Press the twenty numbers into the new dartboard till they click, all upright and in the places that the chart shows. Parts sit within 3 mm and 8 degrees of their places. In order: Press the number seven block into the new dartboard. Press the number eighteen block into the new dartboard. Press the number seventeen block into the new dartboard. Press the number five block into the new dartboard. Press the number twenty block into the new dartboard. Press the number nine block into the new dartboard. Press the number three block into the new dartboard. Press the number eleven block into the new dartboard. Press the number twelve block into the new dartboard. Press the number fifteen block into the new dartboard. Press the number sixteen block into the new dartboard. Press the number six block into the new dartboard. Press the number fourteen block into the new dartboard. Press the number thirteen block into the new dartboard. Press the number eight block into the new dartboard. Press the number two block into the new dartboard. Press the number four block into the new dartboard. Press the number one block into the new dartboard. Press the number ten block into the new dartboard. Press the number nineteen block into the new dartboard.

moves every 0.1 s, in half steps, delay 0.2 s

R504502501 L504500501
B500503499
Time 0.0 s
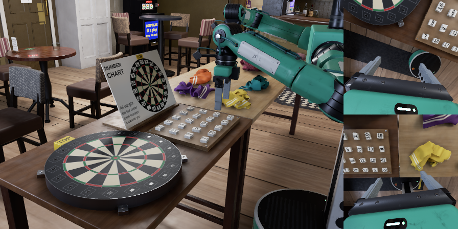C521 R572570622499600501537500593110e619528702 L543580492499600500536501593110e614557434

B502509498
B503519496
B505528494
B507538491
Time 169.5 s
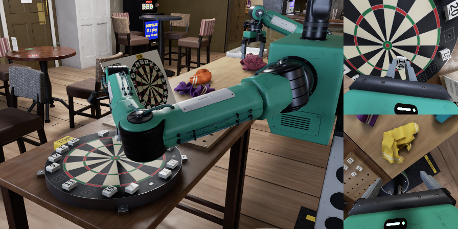C521 R604572646500600500586500550110e694552642 L452616490500600500454500589025e491569404

L428502410500468500500
L428502412500468502500
R502502498 L428502412500466502500e500494498
L430502412498466500500e496496506
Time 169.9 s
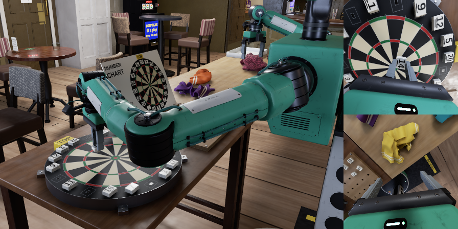C521 R604571646500600500586500550110e694552642 L437616472500600501434500575025e495568397

L434504418498468500500e492500514
L442508428500470502500e490502516
L456514442500474502500
L468518458500480502500
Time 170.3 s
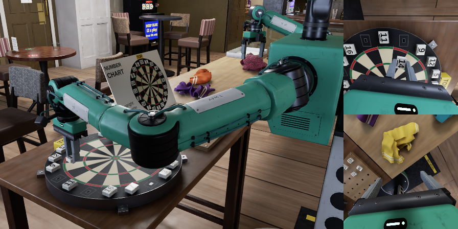C521 R604572646500600500586500550110e694552642 L423617455500600500419500558025e496566394

L484522478
L496522494
L502514500500500500500
L504506500
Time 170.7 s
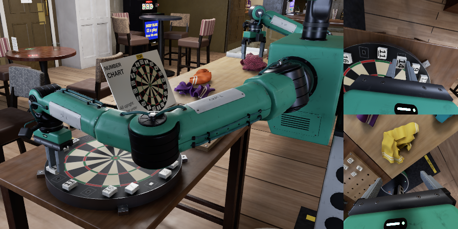C521 R604572646500600500586500550110e694552642 L418621449500600500414500551025e496567394

hold
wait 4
L504502502
hold
hold
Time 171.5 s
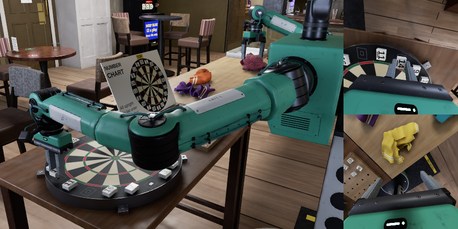C521 R604572646500600500586500550110e694552642 L418622449500600500414500551025e496568394

L502500498
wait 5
L502502500
L502508500
L502512500
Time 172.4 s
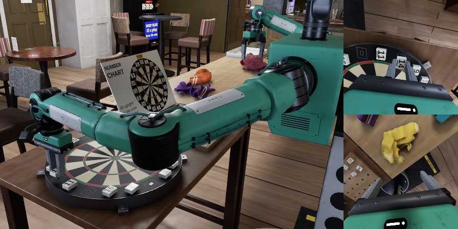C521 R604572646500600500586500550110e694552642 L418622449500600500414500551025e496568395

L502514500
L502512500
L504512498
L502514498
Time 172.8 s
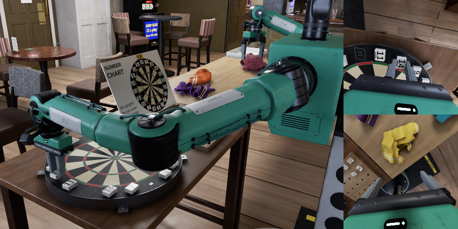C521 R604572646500600500586500550110e694552642 L418624450500600500414500551025e496568395

L502516498
L502514498
L502514498
L502518498
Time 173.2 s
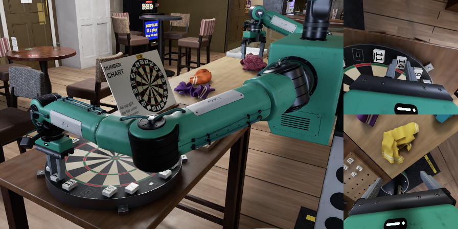C521 R604572646500600500586500550110e694552642 L418626450500600500414500550025e496569395

L502524498
L502528498
L500502498500500500500
L500502498
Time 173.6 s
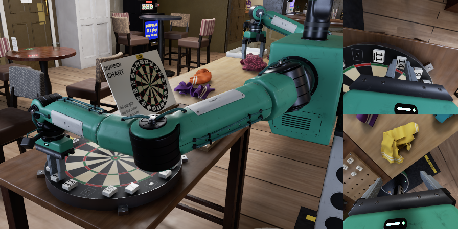C521 R605572646499600500586501550110e693552642 L418626450499600500414499550025e496569395

hold
hold
hold
hold
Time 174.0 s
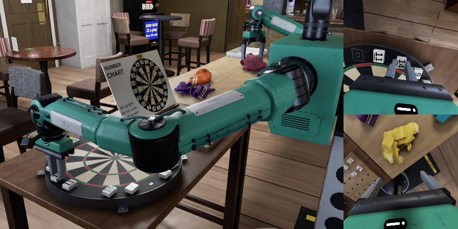C521 R604572646500600500586500550110e693552642 L418626450500600500414500550025e497569395

L502498498
L502496498
R502502498
hold
hold
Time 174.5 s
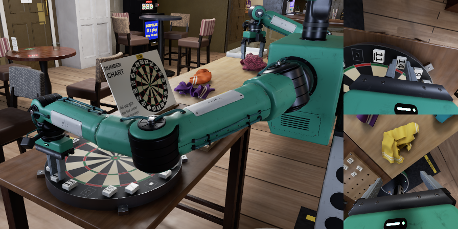C521 R604572646500600500586500550110e694552642 L418626450500600500414500550025e497569395

L504500500
hold
hold
hold
L504500498500500500521
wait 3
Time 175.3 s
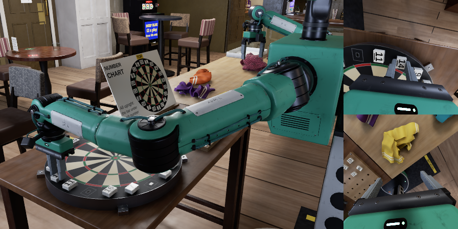C521 R604572646500600500586500550110e694552642 L419626449500600500414500550046e497569394

L502492500
L500470500
L506456508500502500500
L526460528500508500500
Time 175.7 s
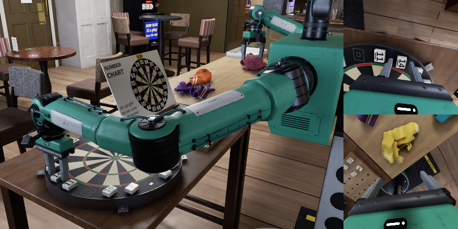C521 R604572646500600500586500550110e694552642 L418622450500600500414499550046e497569395

L546474552500516500500
L562486572500524500500
L570494584500530500500
L574498588500532500500e478506538
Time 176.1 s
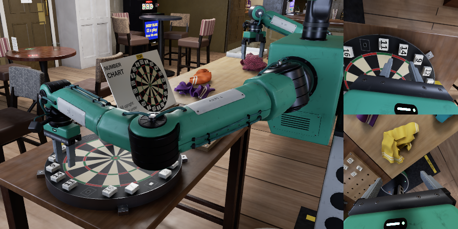C521 R604572646500600500586500550110e694552642 L428617462499600500421500561046e496568395

L576498590500532498500e476508544
L576498588500532498500
L576502588502532498500
L574502588502530500500
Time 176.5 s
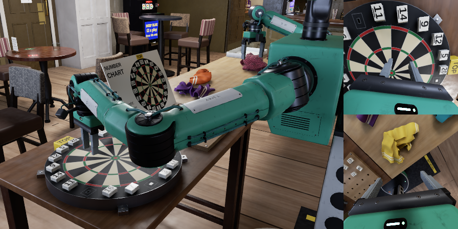C521 R604572646500600500586500550110e694552642 L441617478500600499435500576046e494569400

L574500588500530500500
L574500588500532500500
L574500588500532500500e472512574
L576502588502532498500
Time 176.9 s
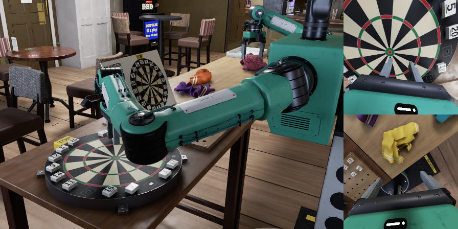C521 R604572646500600500586500550110e694552642 L456617497499600500454500589046e490572409

L574500588502532498500
L574502588500532500500
L574500588500530500500
L576500588500530500500e484512598
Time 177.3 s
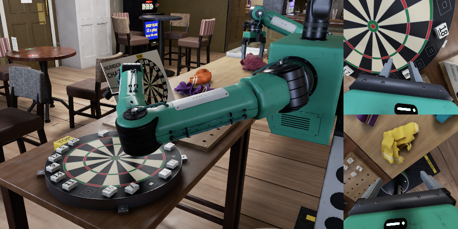C521 R604572646500600500586500550110e694552642 L473617518500600500478500598046e485574424

L574500586500532500500e488510598
L574502586500532500500e492508602
L574502588502532498500e498510606
L574500588502532500500e502506604
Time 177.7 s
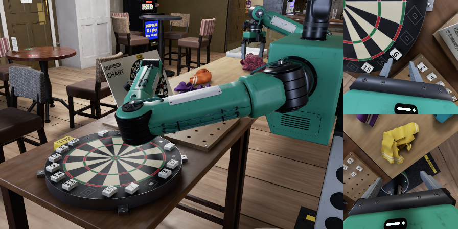C521 R604572646500600500586500550110e694552642 L486617534500600499498501600046e482576442

L574500586500532500500
L574500586500532500500
L574500588502530500500
L576502588502530500500
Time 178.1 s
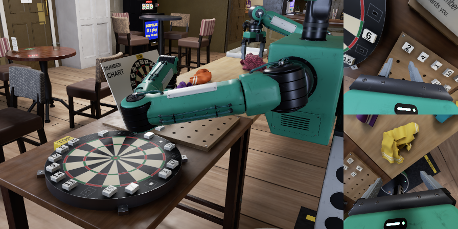C521 R604572646500600500586500550110e694552642 L501617553500600499521501598046e484576464

L576500588502532500500
L574500586500532500500e536494604
L574502586500532500500e540492598
L572506584502532500500e546494596
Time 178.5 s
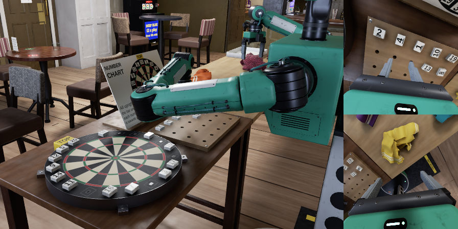C521 R604572646500600500586500550110e693552642 L517617572500600499542501591046e490576485

L564512576502528500500
L552522558502522500500
L536528538502516500500
L518530516
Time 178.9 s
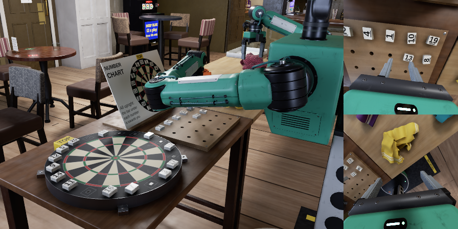C521 R604572646500600500586500550110e693552642 L530620590500600499561501579046e498575502

L504524502
L500516498
hold
hold
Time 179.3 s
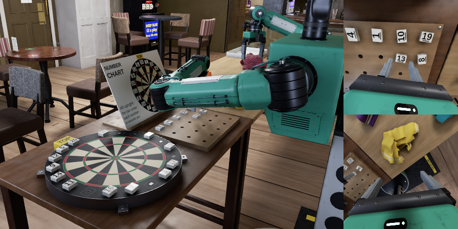C521 R604572646500600500586500550110e693552642 L531625591500600500562500578046e500577504

L502500496
hold
hold
hold
hold
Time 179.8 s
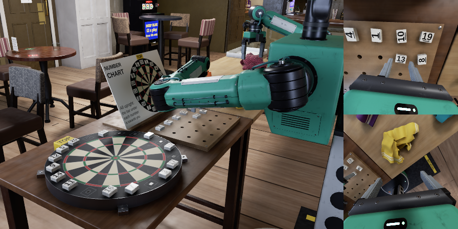C521 R604572646500600500586500550110e693552642 L532625591500600500562500578046e500578504

L500500496
hold
L500500496
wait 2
L502518496
L504534496500500498500
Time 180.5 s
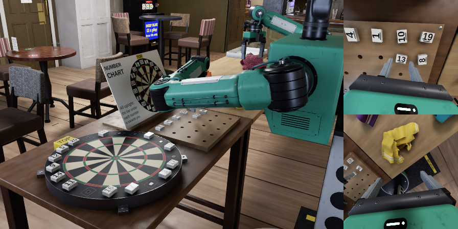C521 R604572646500600500586500550110e693552642 L531625591500600500562500578046e500578504

L502536496
L500526498
L502516496
L502510496
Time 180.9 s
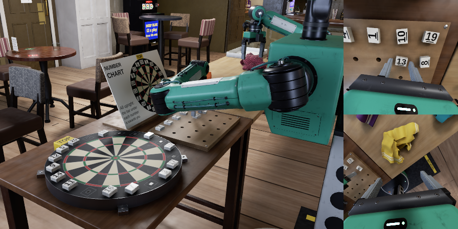C521 R604572646500600500586500550110e693552642 L531631591501600500562500578046e501581503

hold
hold
L502500498500500500460
L502500498500500500460
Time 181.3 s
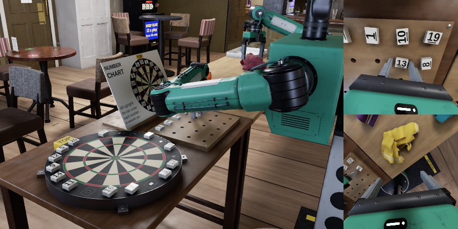C521 R604572646500600500586500550110e693552642 L532632591501600500562500578046e501582503

L502500498500500500464
hold
L500496496
L500474496
L498450494e494472506
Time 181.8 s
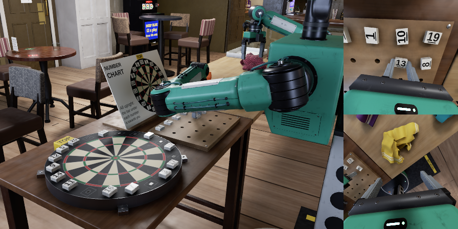C521 R604572646500600500586500550110e693552642 L532632591501600500562500578033e501582503

L484438482
L466440464500498500500
L442454444500496500500
L428470430500496500500
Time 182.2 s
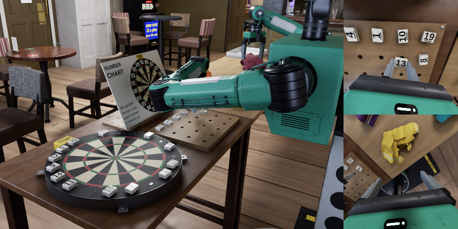C521 R604572646500600500586500550110e693552642 L529622589500600500562500578033e497576500

L420486424500494500500
L420496422498494500500
L418500422498496500500e470498422
L418500422500496500500e472494418
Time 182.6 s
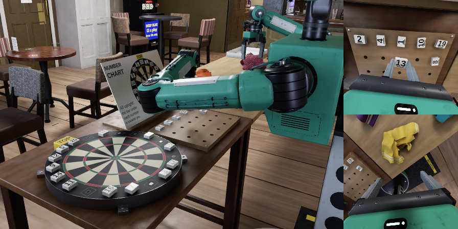C521 R604572646500600500586500550110e693552642 L514616575500600500559499581033e489575484

L418500422500494500500e478498422
L420502422500494500500e482498422
L418502422498494500500
L418502422
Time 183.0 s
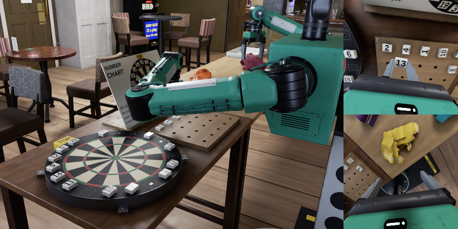C521 R604572646500600500586500550110e694552642 L497616559501600500556499583033e483573465

L420502422500496500500
L420502424500494500500
L426506428500494502500
L434512436500494502500
